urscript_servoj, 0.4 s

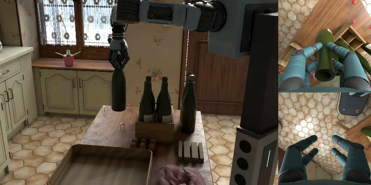R joints 107 110 -104 127 87 -95 -79, 309 -438 394, 0 0 -100, -10 99 0, 33, tips 19 -25 131, 19 25 131, -19 25 131, -19 -25 131. L joints 104 62 -115 96 -85 77 -61, 491 334 352, -1 0 -100, -5 -100 0, 7, tips 20 11 129, 19 -13 131, -19 -10 129, -19 10 130. Torso joints 867. Base. Camera -685 1125 724, 74 -58 -34, -61 -79 1
servoj([1.8708, 1.9231, -1.8156, 2.2150, 1.5112, -1.6561, -1.3721]) # right
rq_move(179) # right
set_thumb([0.019, -0.025, 0.131]) # right
set_index([0.019, 0.025, 0.131]) # right
set_middle([-0.019, 0.025, 0.131]) # right
set_ring([-0.019, -0.025, 0.131]) # right
servoj([1.8093, 1.0767, -2.0003, 1.6672, -1.4766, 1.3478, -1.0635]) # left
rq_move(238) # left
set_thumb([0.020, 0.011, 0.129]) # left
set_index([0.019, -0.013, 0.131]) # left
set_middle([-0.019, -0.010, 0.129]) # left
set_ring([-0.019, 0.010, 0.130]) # left
set_torso([0.867])
set_base([0.000, 0.000, 0.0000])

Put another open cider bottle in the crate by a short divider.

servoj([1.8700, 1.9306, -1.8142, 2.2219, 1.5096, -1.6576, -1.3724]) # right
rq_move(180) # right
servoj([1.7968, 0.8332, -1.9304, 1.5953, -1.4265, 1.3748, -0.9120]) # left
rq_move(255) # left
set_thumb([0.019, -0.007, 0.120]) # left
set_index([0.020, 0.019, 0.111]) # left
set_middle([-0.018, 0.015, 0.114]) # left
set_ring([-0.019, -0.018, 0.112]) # left
set_base([0.000, 0.000, -0.0002])
